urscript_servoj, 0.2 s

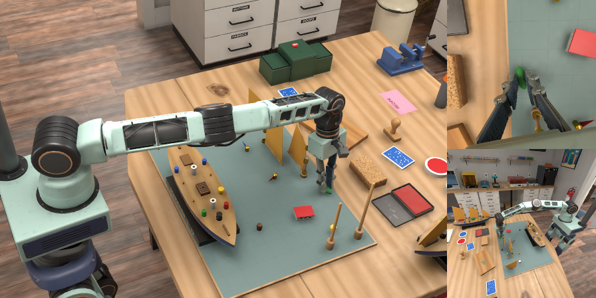R joints -159 -84 -126 34 -66 76 89, 732 -131 35, 4 -17 -99, -98 -20 0, 17. Torso joints 442. Base. Camera -90 -999 1254, 35 64 -69, 89 -46 3
servoj([-2.7821, -1.4644, -2.1951, 0.5974, -1.1579, 1.3198, 1.5471])
rq_move(224)
set_torso([0.442])
set_base([0.000, 0.000, 0.0000])

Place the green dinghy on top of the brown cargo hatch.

servoj([-2.7487, -1.4221, -2.1917, 0.6824, -1.1571, 1.3166, 1.5836])
rq_move(255)
